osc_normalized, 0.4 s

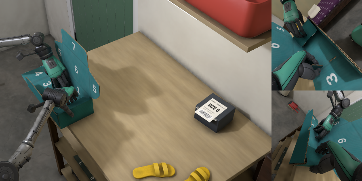R 536 -100 865, 33 -7 -94, 33 94 5, 53, tips 15 15 127, 21 81 125, 4 85 125, -12 86 122, -27 89 109. L 567 109 823, 13 13 -98, -5 99 12, 23, tips 16 -41 123, 20 -53 122, 0 -105 126, -13 -107 122, -29 -105 102. Base. Camera 142 -1145 1978, 41 60 -68, 83 -56 0

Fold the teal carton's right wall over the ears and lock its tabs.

[0.104, -0.015, -0.030, -0.009, -0.009, 0.368, 1.00, 0.010, 0.108, -0.068, 0.001, -0.131, -0.032, 0.000, -0.136, -0.018, 0.000, -0.087, 0.000, 0.000, -0.087, 0.000, 0.000, 0.000, 0.000, 0.000, 0.000, 0.000, 0.86, 0.000, 0.000, 0.000, 0.000, 0.000, 0.000, 0.000, 0.000, 0.000, 0.000, 0.000, 0.000, 0.000, 0.000, 0.000, -0.001, -0.002, -0.001]
